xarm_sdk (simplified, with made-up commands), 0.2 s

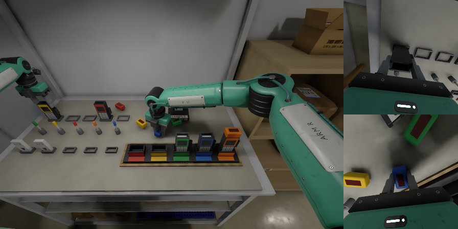R 588 101 33, 1 0 -100, -34 -94 0, 32. L 657 704 112, -1 -1 -100, 8 -100 0, 52. Base. Camera 140 9 568, 73 5 -68, 7 -100 0
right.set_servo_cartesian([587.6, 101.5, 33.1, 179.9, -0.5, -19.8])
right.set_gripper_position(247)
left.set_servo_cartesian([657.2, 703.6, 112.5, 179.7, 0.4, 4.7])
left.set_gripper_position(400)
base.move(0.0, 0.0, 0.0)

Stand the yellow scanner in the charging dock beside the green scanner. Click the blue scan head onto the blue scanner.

right.set_servo_cartesian([587.9, 100.5, 48.0, 180.0, -0.6, -19.9])
right.set_gripper_position(3)
left.set_servo_cartesian([657.2, 703.0, 128.5, 179.7, 0.4, 4.7])
left.set_gripper_position(322)
base.move(0.0, -0.1, 0.0)
